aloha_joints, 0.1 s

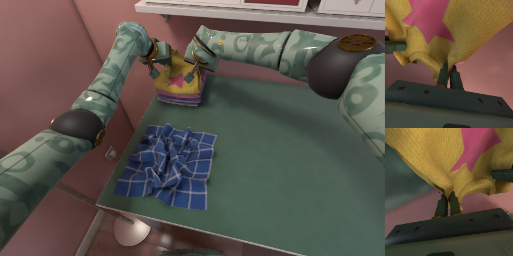R joints 105 4 -108 55 -133 58 -110, 758 -26 116, 70 6 -71, 19 94 28, 8. L joints 75 1 -22 51 52 -78 34, 784 100 117, 63 -33 -71, 18 94 -27, 8. Torso joints 249. Base. Head 0 52. Camera 180 0 456, 62 0 -78, 0 -100 0
[1.301, 0.026, -0.383, 0.891, 0.904, -1.368, 0.596, 0.07, 1.838, 0.070, -1.879, 0.967, -2.315, 1.019, -1.912, 0.07, 0.249, 0.000, 0.000, 0.000, -0.001, 0.901]

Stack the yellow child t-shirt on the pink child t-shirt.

[1.322, 0.016, -0.384, 0.835, 0.903, -1.346, 0.575, 0.06, 1.824, 0.065, -1.868, 0.931, -2.287, 1.001, -1.952, 0.06, 0.249, 0.000, 0.000, 0.000, -0.001, 0.901]
